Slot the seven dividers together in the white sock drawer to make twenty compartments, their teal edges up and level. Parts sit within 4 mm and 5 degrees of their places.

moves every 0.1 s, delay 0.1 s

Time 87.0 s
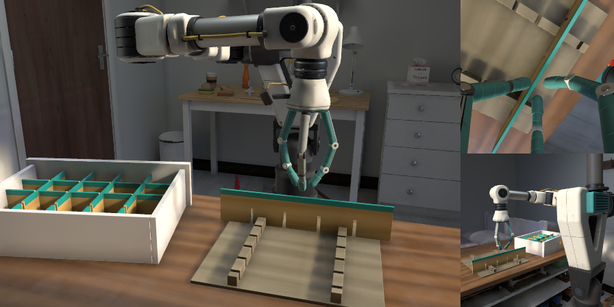C517 R536575450499600500527500596019t500484699i514508699m486508699e454508483

R501504501500500499500
R501510502
R500517502
R500520502
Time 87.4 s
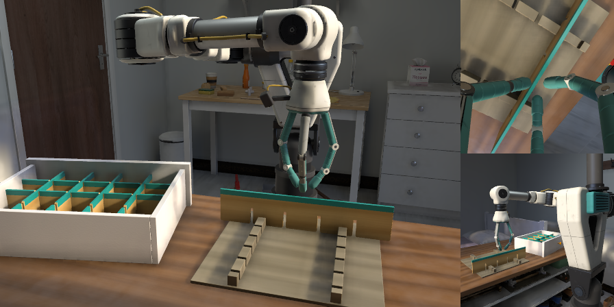C517 R536577450500600500527500596019t500484699i514508699m486508699e454510484

R501519501
R501516501
R501510501
R501504501499499500500
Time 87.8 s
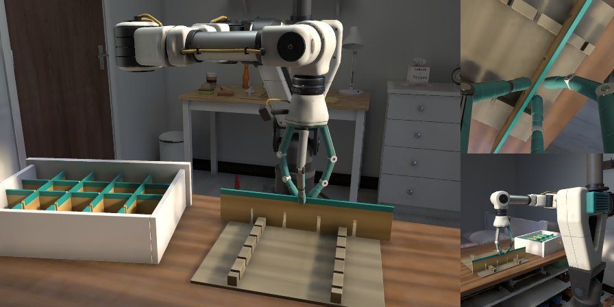C517 R536583450500600500527500596019t500484699i514508699m486508699e453513484

hold
hold
R501499500500500500500
hold
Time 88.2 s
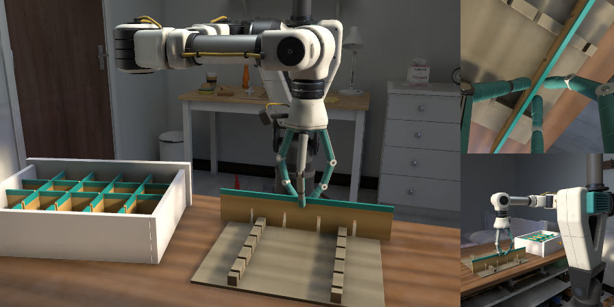C517 R535584450500600500526500596019t500484699i514508699m486508699e453513484

hold
Rt500504500i497498500m504498500
hold
Ri497498500m504498500
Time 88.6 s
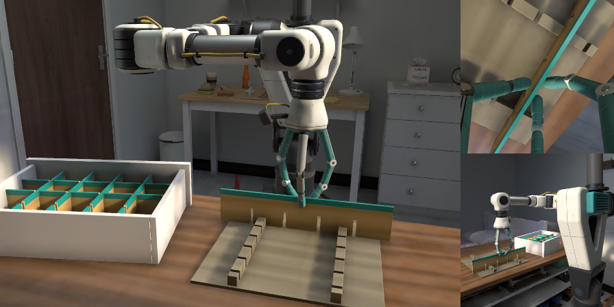C517 R535584450500600500526500596015t500487699i512507699m488507699e453513484

Rt500504500i496498500m504498500
Rm504498500
Rt500504500i496498500m504497500
Rt500498500i496497500m499500500
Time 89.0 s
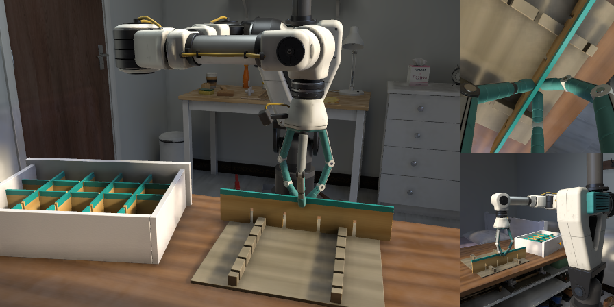C517 R535584450500600500526500596007t500490699i508506699m493505700e453513484

hold
Ri496497500
Rt500502499i499499499m502498499
Rt500512496i488492494m514491494
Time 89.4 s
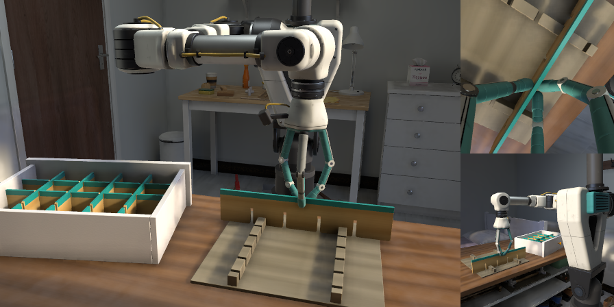C517 R535584450500600500526500596006t500487699i505504700m491505700e453513484

Rt500521491i476485486m526485487
Rt500527488i469481481m532481482
hold
R501495501t500524490i470481482m530482483
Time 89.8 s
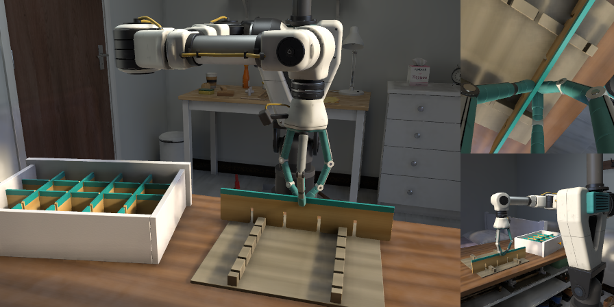C517 R535584450500600500526500596000t500491698i503503698m496503698e453513484

R501487501
R501472501
R501456501
R499442501
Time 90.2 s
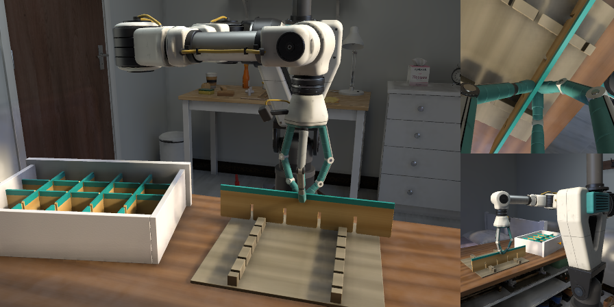C517 R535579450500600500526500596000t500491698i503503698m496503698e453509484

R494433500
R481436499
R463446498
R446462497
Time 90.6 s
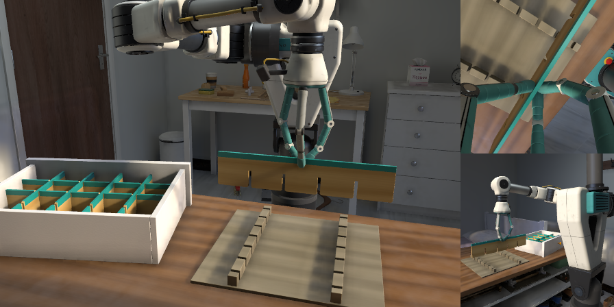C517 R532559450500600500526500596000t500491698i503503698m496503698e450500487

R434476496
R429486496
R427493496e456501536
R427497496500501501500
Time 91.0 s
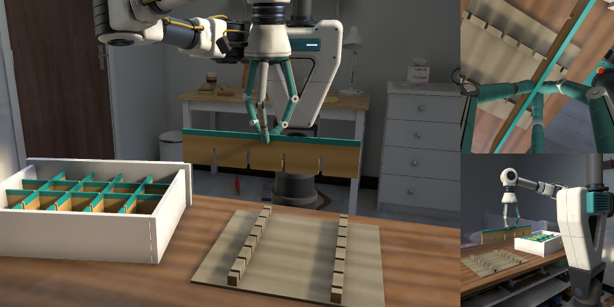C517 R511551448501600500526500596000t500491698i503503698m496503698e436499497

R427499496
R427499496
R427499495
R427498495
